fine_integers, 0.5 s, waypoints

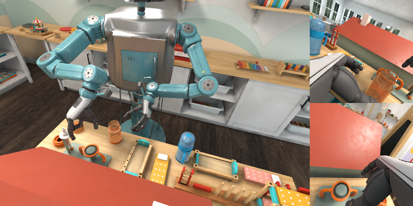R 574 -157 930, 19 18 -97, 69 -73 0, 50, tips 16 2 124, 15 91 126, 6 44 75. L 440 -4 867, 50 -76 -41, -84 -55 0, 78, tips 15 0 124, 21 -93 126, 4 -93 125. Base. Camera 991 107 1440, -78 0 -63, -5 100 7
57354,-15652,93044,-28096,-11158,-3718,5028,1554,214,12389,1537,9096,12576,599,4387,7456,44003,-418,86698,20023,-10832,12993,7839,1521,3,12447,2109,-9333,12553,418,-9339,12529,0,0,0

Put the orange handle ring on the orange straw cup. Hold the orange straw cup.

58481,-14866,89867,-28120,-11173,-3711,5030,1547,212,12384,1541,9117,12575,600,4338,7437,45900,-2864,85171,20019,-10834,12996,7837,1542,29,12443,2104,-9340,12549,413,-9402,12528,2,-8,0
